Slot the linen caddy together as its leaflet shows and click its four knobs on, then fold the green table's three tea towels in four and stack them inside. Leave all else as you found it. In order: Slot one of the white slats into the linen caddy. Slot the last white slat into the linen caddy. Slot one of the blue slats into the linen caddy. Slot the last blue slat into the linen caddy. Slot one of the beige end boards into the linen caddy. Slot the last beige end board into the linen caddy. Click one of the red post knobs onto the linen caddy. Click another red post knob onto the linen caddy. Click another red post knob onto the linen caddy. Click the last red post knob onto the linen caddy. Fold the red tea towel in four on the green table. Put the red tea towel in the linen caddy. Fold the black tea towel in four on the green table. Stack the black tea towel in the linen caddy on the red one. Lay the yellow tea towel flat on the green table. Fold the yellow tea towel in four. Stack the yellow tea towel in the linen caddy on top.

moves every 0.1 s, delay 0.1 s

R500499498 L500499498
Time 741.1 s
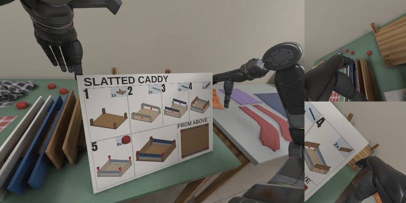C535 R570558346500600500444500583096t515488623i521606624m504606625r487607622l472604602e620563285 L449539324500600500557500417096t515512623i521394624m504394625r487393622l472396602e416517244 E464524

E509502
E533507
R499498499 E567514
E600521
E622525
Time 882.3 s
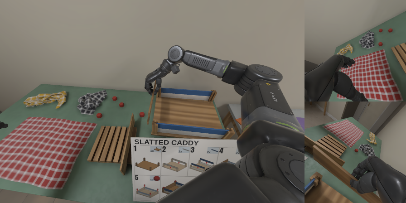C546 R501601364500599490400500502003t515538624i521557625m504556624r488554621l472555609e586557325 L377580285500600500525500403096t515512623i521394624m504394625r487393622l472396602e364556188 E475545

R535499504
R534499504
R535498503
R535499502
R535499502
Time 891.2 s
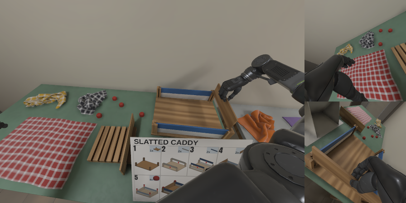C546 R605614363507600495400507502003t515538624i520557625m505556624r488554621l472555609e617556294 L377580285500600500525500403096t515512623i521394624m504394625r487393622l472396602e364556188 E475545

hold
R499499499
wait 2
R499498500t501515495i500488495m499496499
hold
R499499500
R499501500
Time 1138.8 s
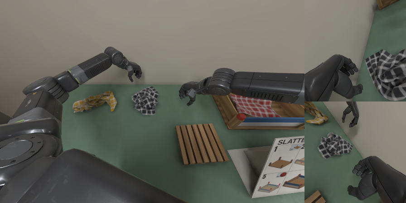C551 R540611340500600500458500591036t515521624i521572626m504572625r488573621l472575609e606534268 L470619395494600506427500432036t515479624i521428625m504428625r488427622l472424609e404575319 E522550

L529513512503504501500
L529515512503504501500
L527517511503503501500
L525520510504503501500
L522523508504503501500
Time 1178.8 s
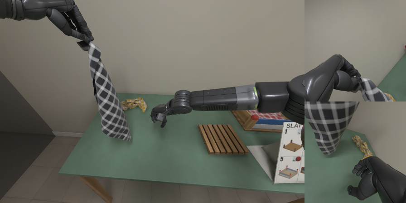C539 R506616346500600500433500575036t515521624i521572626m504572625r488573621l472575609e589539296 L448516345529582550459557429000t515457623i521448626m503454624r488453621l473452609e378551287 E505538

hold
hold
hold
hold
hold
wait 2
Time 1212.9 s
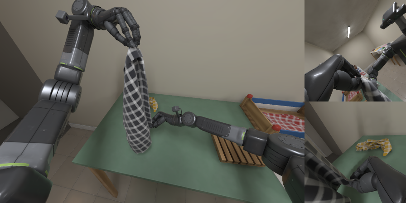C539 R496626352419554478476505597000t515536625i520549625m504549626r488547622l472549609e594581284 L482520344557573463438568539000t516458624i522449626m503454626r488453621l473452609e425555322 E512538

hold
hold
hold
hold
hold
hold
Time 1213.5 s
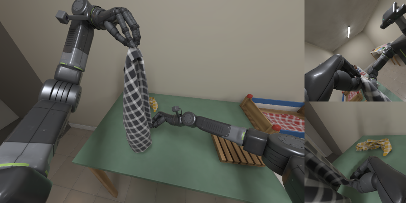C539 R496626352419554478476505597000t515536625i520549625m504549626r488547622l472549609e594581284 L482520344557573463438568539000t516458624i522449626m503454626r488453621l473452609e425555322 E512538

hold
hold
hold
R505498497 L499500498500499500500
R511496495 L497501498500498500500
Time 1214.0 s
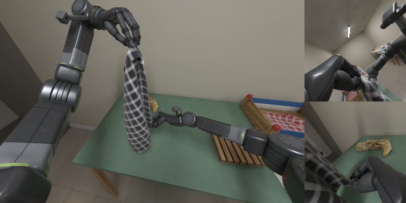C539 R496626352419554478476505597000t515536625i520549625m504549626r488547622l472549609e594581284 L482520344557573463438568539000t516458624i522449626m503454626r488453621l473452609e425555322 E512538

R517495493500500499500 L495502497500497500500
R520494492501500498500 L494503497500496500500
R523493490501499498500 L492505497501495500500
R526491489 L491506497501495500500e484508495
R527490489500499499500 L491506497500495500500e484509494
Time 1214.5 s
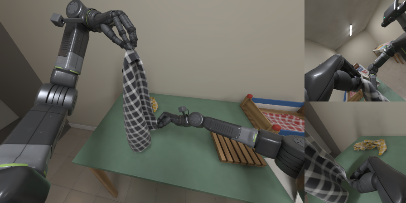C539 R503624349420556478476504597000t515536625i520549625m504549626r488547622l472549609e601578280 L479522343559573466436568536000t516458624i522449626m503454626r488453621l473452609e420558320 E512538

R527489489500499498500 L491507497500495500500e485508495
R525489489501499498500 L492507498500495500500
R525488489e518489485 L492507498500495500500
R525487489501500498500e517489485 L492507497500495500500
R525487489e516492484 L492508497500496500500
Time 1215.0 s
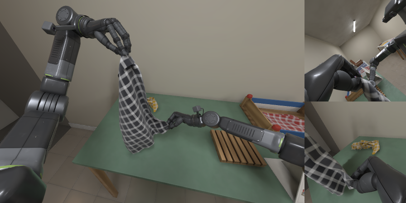C539 R518619343422559478475504597000t515537625i520549625m504549626r488547622l472549609e611574272 L474527343563573473433568529000t516458624i522449626m503454625r488453621l473452609e411563317 E512538

R525487489500499498500e515492484 L492509497500496500500
R524486489500499498500 L492509497500496501500
R524484489501499498500 L492509498500497501500
R523484488501499497500 L492509498500497500500
R523483488501499497500 L493509498500496500500
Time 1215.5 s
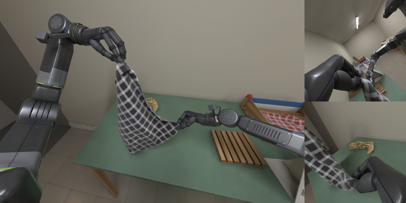C539 R531613338425562478475504597000t515537625i520549625m504549626r488547622l472549609e619569263 L470532343564574478430568525000t516458624i522449626m503454625r488453621l473452609e405568314 E512538

R522483488501499496500 L493509497500496501500
R521482488502499496500 L493509497500497501500
R520481488502499497500 L493510498501497500500
R519479488501499497500 L494511498501497500500
R519479488501499497500e508485485 L495511498500496500500
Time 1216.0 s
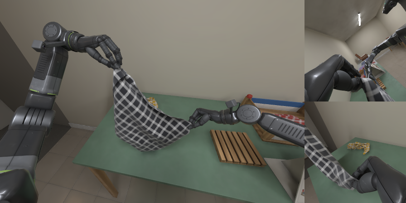C539 R542604332429567479474503597000t515537625i520549625m504548626r488547622l472549609e626564254 L466538343565574482429567520000t516458624i522449626m503454625r488453621l473452609e399573310 E512538

R518479489501499496500e507487485 L496511498500496501500
R518478489501499496500e506490486 L497511498500496501500
R517477490501499496500e506490486 L498511499500497500500
R516477490502499497500e505491486 L499512499500497501500
R515475491502499496500 L498511499500497501500
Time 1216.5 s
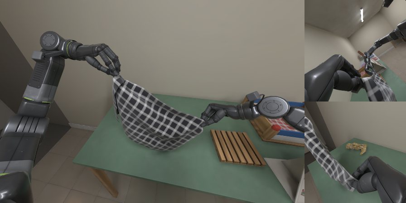C539 R552593327434572479473503596000t515537625i520549625m504548626r488547622l472549609e629557245 L464544343565574486427567515000t516458624i522449626m503454625r488453621l473452609e394577305 E512538

R514474492502499496500 L498511499500497501500
R512473493502499496500 L499512498500497501500
R512472493502499496500 L499512499501497501500
R511472493502499495500 L499512499501497501500
R510472493502499495500 L499512499500497500500
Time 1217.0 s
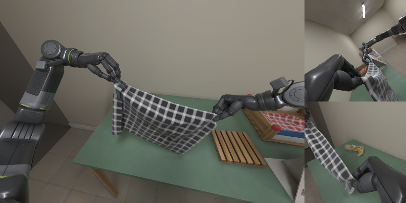C539 R560580323440578481472501596000t515537625i520549625m504548626r488547622l472549609e631553240 L463551343565576490425565511000t516458624i522449626m503454625r488453621l473452609e391581301 E512538

R510471494502499495500 L499512498500497500500
R509471495502499496500 L499512498500497501500e492504490
R507473496502499496500 L499510498500497501500e492502491
R505476496502499496500 L500509498500498501500e494502493
R504481496 L500507499500498500500
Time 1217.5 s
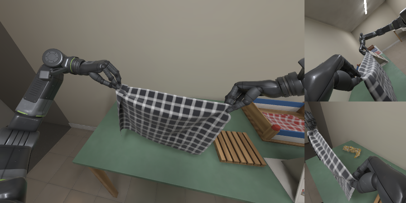C539 R565566321447583483471500596000t515537625i520549625m504548626r488547622l472549609e631548238 L463558343564576494424565507000t516458624i522448626m503454626r488453621l473452609e387583297 E512538

R503485497501499498500e499491499 L500505499
Re499493500
R500496499 L500500499
R500499499
hold
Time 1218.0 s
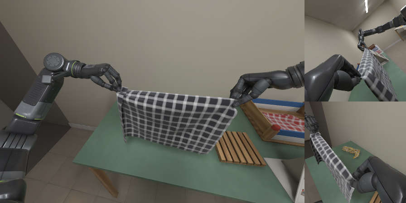C539 R566560320450585484469500595000t515537625i520549625m504548626r488547622l472549609e630545238 L463560343564576495424565506000t516458624i522448626m503454626r488453621l473452609e386584295 E512538

hold
E488510
E468527
E452540
E453539
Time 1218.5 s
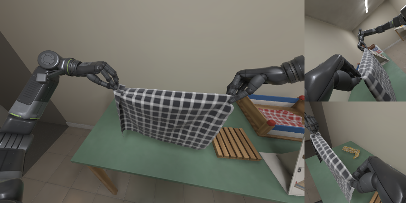C541 R562559324451585482465500594000t515537625i520549625m504548626r488547622l472549609e630544245 L458559342565576498424565503000t516458624i522448626m503454626r488453621l473452609e383583290 E509540

hold
hold
hold
hold
hold
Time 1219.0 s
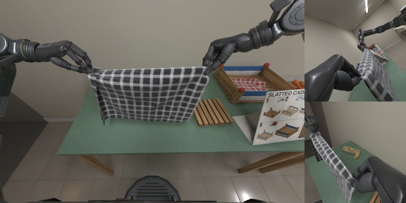C549 R545556334454585474450500587000t515537625i520549625m504548626r488547622l472549609e625541267 L440556335564576508424565490000t516458624i522448626m503454626r488453621l473452609e374580272 E500548

hold
hold
hold
hold
hold
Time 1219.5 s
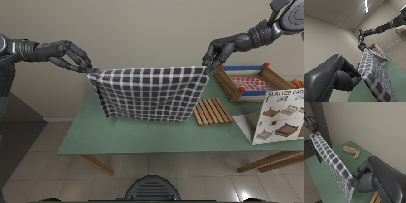C549 R545556335454585474450500587000t515537625i520549625m504548626r488547622l472549609e625541268 L439556335564576509424565490000t516458624i522448626m503454626r488453621l473452609e374580272 E500548

hold
hold
hold
hold
hold
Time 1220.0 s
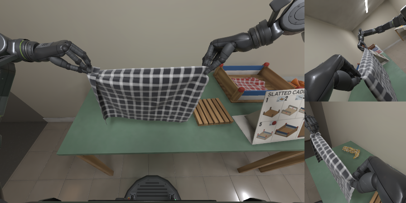C549 R545556335454585474450500587000t515537625i520549625m504548626r488547622l472549609e625541268 L439556335564576509424565490000t516458624i522448626m503454626r488453621l473452609e374580272 E500548

hold
hold
R500499495 L500499495
R500499491500499500500 L500499491
R500499487500498501500 L500499486
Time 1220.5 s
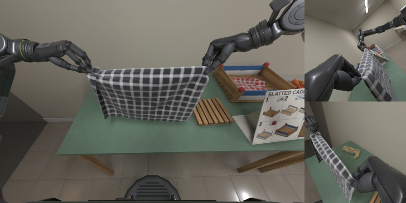C549 R545556334454585474450500587000t515537625i520549625m504548626r488547622l472549609e625541267 L439556335564576509424565490000t516458624i522448626m503454626r488453621l473452609e374580272 E500548

R500499483500497501500 L500499482500501501500
R500500480499496501500 L500500480
R500501479499495500500 L501501479500501500500
R500502478499495500500 L501502478500501500500
R500502478500495501500 L500502478500502500500
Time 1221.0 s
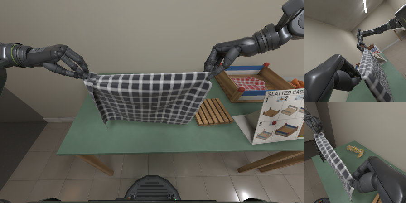C549 R544557326455584470445500584000t515537625i520549625m504548626r488547622l472549609e627543263 L439557326564577508424564491000t516458624i522448626m503454626r488453621l473452609e370581265 E500548

R500502479500495501500 L500502478
R500502479499495501500 L501502479500501500500e492497480
R500503479499495501500 L501503478500501500500e492496479
R500503479499495501500 L500503479500502500500e493497480
R500504479499495500500 L500504479
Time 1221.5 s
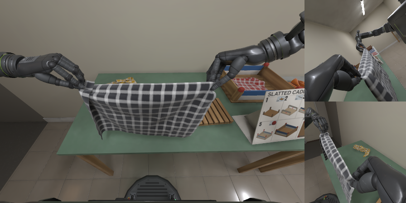C549 R544558314457583466438500579000t515537625i520549625m504548626r488547622l472549609e630545257 L440558315564577507424564492000t516458624i522448626m503454626r488453621l473452609e366580254 E500548

R500504479500495500500 L500504479
R500504480500495501500 L500505479500502500500
R500504480499495501500 L500505479
R500505480499496500500 L500505480499502500500
R500506480499496500500 L500506480499502501500
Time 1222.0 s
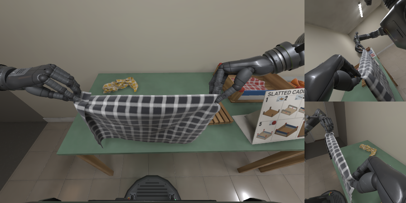C549 R544561304459583462431500573000t515537625i520549625m504548626r488547622l472549609e632547252 L440561304564576506424565495000t516458624i522448626m503454626r488453621l473452609e365582245 E500548

R500507481499495501500 L500507481
R500509483500495501500 L500509482500502500500
R500513486500495500500 L500512486500502500500
R500516490499495500500 L500516490500502500500e507513490
R500518498 L500518497e505510491
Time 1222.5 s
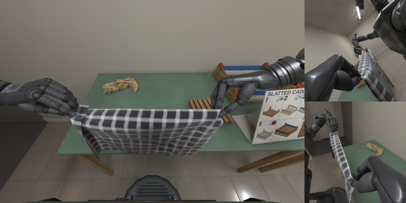C549 R544565294462582458426500567000t515537625i520549625m504548626r488547622l472549609e633549246 L439566294564577503424564497000t516458624i522448626m503454626r488453621l473452609e368591239 E500548

R501519505 L500519504
R501519509500501500500 L500519510
R500517512501502500500 L500517512500499501500
R500515515501503499500 L500515515500499502500
R500512517501504499500 L500513517500498502500
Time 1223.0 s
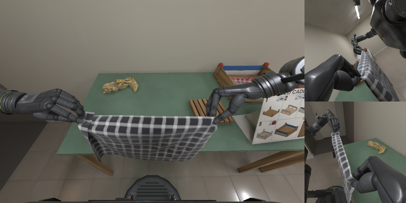C549 R544575296462582457425500566000t515537625i520549625m504548626r488547622l472549609e633551246 L440575296564577503423564497000t516458624i522448626m503454626r488453621l473452609e370595236 E500548

R501511518501504499500 L500510518500498501500
R501510519501503499500e497498509 L500509519500498501500
R500509519501503499500e498496509 L500508520500498501500
R500508520501503499500 L499508520500497501500
R500508519501503500500 L499509519500497501500
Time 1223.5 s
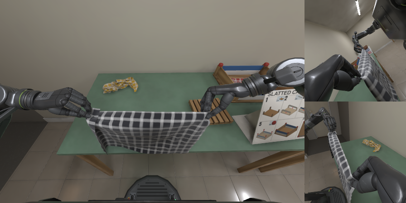C549 R544581304461583460428500570000t515537625i520549625m504548626r488547622l472549609e632551250 L440581304563578504422563495000t516458624i522448626m503454626r488453621l473452609e370594241 E500548

R500509518501504500500 L500509518500498501500
R501510518501504499500 L500510518500498502500
R501511517500503498500 L500511518500497502500e501499509
R500512518500503498500 L500511517500497501500
R500512517500503498500 L500511517500497501500
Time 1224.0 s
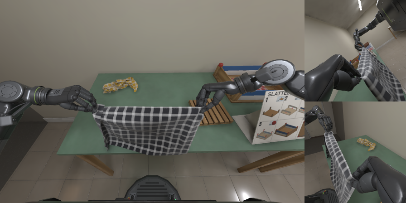C549 R544587315460584464433501574000t515537625i520549625m504548626r488547622l472549609e631551256 L440587315560579507421561491000t516458624i522448626m503454626r488453621l473452609e371595247 E500548

R500512517500503498500 L500512517500497502500
R500511516501503498500 L500512516500497502500
R500512516501503498500 L500511516500497502500
R500512516500503498500 L500512516500497502500
R500512516500503498500 L500512516500497502500
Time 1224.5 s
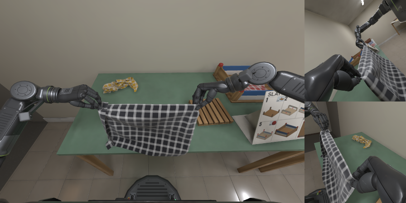C549 R544594324461586466437503578000t515537625i520549625m504548626r488547622l472549609e628552262 L440594324558581509420559487000t516458624i522448626m503454626r488453621l473452609e374597251 E500548

R500512516501503498500 L500512516500497501500
R501513516501503498500 L500512516500497501500
R500513516500502498500 L500512516500497502500
R500512516500503498500 L500511516500496502500
R500512515501503498500e494499512 L500512515500497502500
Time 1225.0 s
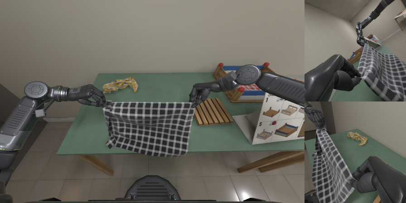C549 R544601333463587468441505581000t515537625i520549625m504548626r488547622l472549609e626554268 L440601333555583512419556483000t516458624i522448626m503454626r488453621l473452609e377599256 E500548

R500512515501503498500 L500512515500497502500
R500512515500503498500 L500512515500497502500
R500513515500503498500 L500512515500496501500
R500512515500503498500 L500513515500496501500
R500512515500503498500 L500512515500496502500
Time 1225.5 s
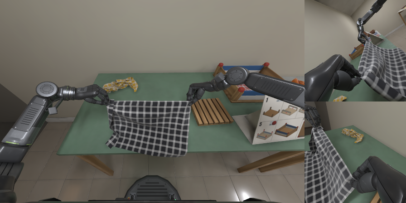C549 R544607340464588469445507583000t515537625i520549625m504548626r488547622l472549609e622554275 L440607341552584514419554478000t516458624i522448626m503454626r488453621l473452609e380601260 E500548

R501512515500503498500 L500512515500496502500
R500513515501503498500 L500512515500496501500
R500513515501503498500 L500513515500496501500
R500513514500503498500 L500513514500496502500
R500512514500503498500 L500513514500496502500
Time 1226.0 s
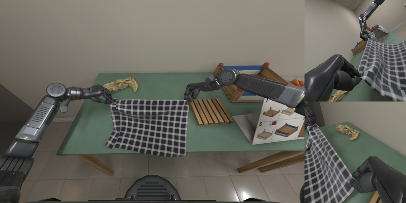C549 R544615350466589471451509587000t515537625i520549625m504548626r488547622l472549609e618557280 L440615351549585517420552472000t516458624i522448626m503454626r488453621l473452609e384604265 E500548

R500513514500503498500 L500512514500496502500
R500513514500503498500 L500512514500497501500
R500513515500503498500e489503512 L500513515499496501500
R500513515501503498500e489502512 L500513515499496502500
R501513515501503498500 L501513514500496502500e506500509
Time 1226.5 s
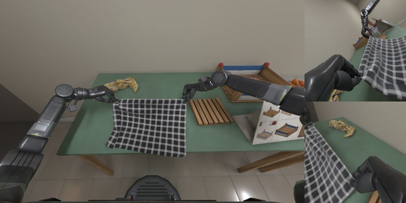C549 R544622357467590472455511589000t515537625i520549625m504548626r488547622l472549609e613559286 L440622358546586519420550467000t516458624i522448626m503454626r488453621l473452609e388605269 E500548

R501513514500503498500 L500513514500496502500e507500509
R500513514500503498500 L500512514500496501500e508500509
R500514514500503498500 L500514514500496501500
R500513515501503498500 L500513515500496502500
R500513514501503498500 L501513514500497502500
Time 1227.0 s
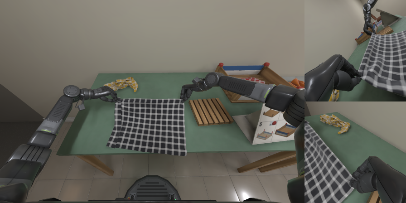C549 R545631366469591474461513591000t515537625i520549625m504548626r488547622l472549609e607562292 L440631367543588521422548460000t516458624i522448626m503454626r488453621l473452609e393606273 E500548

R500513514501503498500 L500513514500497501500
R500513514501503498500 L500513514500496501500
R500513514501503498500 L500513514499496502500
R500514514501503498500 L501513514499496502500
R500514514501503498500 L500513515500496502500
